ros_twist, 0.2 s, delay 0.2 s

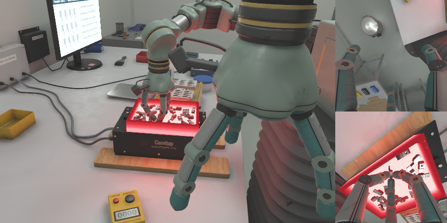R 533 -86 141, 0 0 -100, 39 -92 0, 8, tips 0 -12 146, 11 6 146, -11 6 147. L 398 390 326, 0 0 -100, 0 -100 0, 142, tips 0 82 147, 71 -41 147, -71 -41 147. Base. Camera 477 626 517, 4 -89 -45, -100 -5 2

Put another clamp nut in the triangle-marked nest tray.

right_twist: {linear: {x: 0.000, y: 0.000, z: 0.000}, angular: {x: 0.00, y: 0.00, z: 0.00}}
right_gripper: {position: 0.000}
right_thumb: {thumb_x: 0.000, thumb_y: 0.007, thumb_z: 0.000}
right_index: {index_x: -0.010, index_y: -0.010, index_z: 0.001}
right_middle: {middle_x: 0.000, middle_y: 0.000, middle_z: 0.000}
left_twist: {linear: {x: 0.000, y: 0.000, z: 0.000}, angular: {x: 0.00, y: 0.00, z: 0.00}}
left_gripper: {position: 0.142}
left_thumb: {thumb_x: 0.000, thumb_y: 0.000, thumb_z: 0.000}
left_index: {index_x: 0.000, index_y: 0.000, index_z: 0.000}
left_middle: {middle_x: 0.000, middle_y: 0.000, middle_z: 0.000}
cmd_vel: {linear: {x: 0.000, y: 0.000}, angular: {z: 0.00}}
